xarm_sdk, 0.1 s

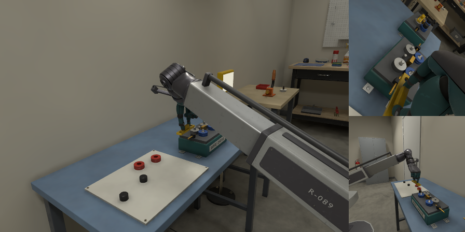R 754 22 945, -1 1 -100, 44 -90 -1, 12, tips 15 23 122, 15 68 123, 7 32 72, -8 28 65, -17 31 56. Base. Camera 53 509 1255, 81 -50 -31, -53 -85 -2
arm.set_servo_cartesian([754.4, 22.3, 945.2, -179.6, 0.2, 26.2])
arm.set_gripper_position(111)
arm.move_thumb(15.2, 22.5, 121.8)
arm.move_index(14.9, 67.8, 122.8)
arm.move_middle(6.8, 31.5, 72.2)
arm.move_ring(-8.2, 28.3, 65.5)
arm.move_little(-17.0, 30.6, 56.5)
base.move(0.0, 0.0, 0.0)

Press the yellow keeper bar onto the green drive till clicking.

arm.set_servo_cartesian([782.6, -25.2, 950.9, -179.9, -0.2, 24.2])
arm.set_gripper_position(0)
arm.move_thumb(17.0, 43.1, 115.8)
arm.move_index(17.7, 47.4, 118.0)
arm.move_middle(6.7, 31.6, 71.1)
arm.move_ring(-8.3, 28.3, 64.1)
arm.move_little(-16.6, 30.7, 57.4)
base.move(-0.2, 0.1, 0.0)
